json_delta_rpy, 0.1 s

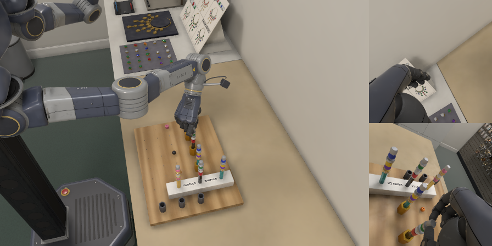R 569 -135 147, 2 -5 -100, -55 -84 3, 3, tips 18 34 106, 18 58 108, 7 45 63, -10 43 56, -22 41 51. L 505 339 416, 0 0 -100, -100 0 0, 96, tips 15 12 123, 21 -106 124, 4 -106 125, -13 -107 122, -28 -104 102. Base. Camera 390 -814 974, 15 65 -74, 97 -23 -1

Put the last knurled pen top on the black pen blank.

{"right": {"position": {"x": 0.1, "y": -1.1, "z": 0.1}, "rotation": {"roll": 0.0, "pitch": 0.0, "yaw": 9.0}, "grip": 0.07, "thumb": {"thumb_x": 0.0, "thumb_y": -1.2, "thumb_z": 0.1}, "index": {"index_x": -0.1, "index_y": 2.0, "index_z": -0.3}}}
